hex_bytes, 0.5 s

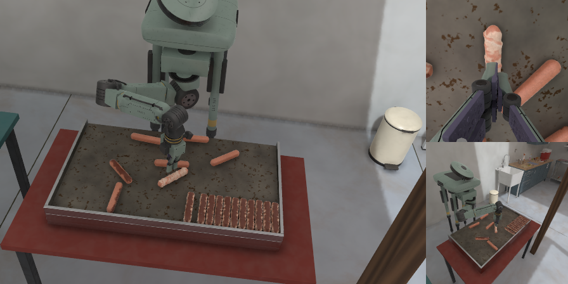R -52 1205 1158, -3 100 4, -65 -5 76, 0. Base. Camera 1284, 6 68 73, 100 -9 0

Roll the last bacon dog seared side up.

79A83B9786B6801807FFD800800800
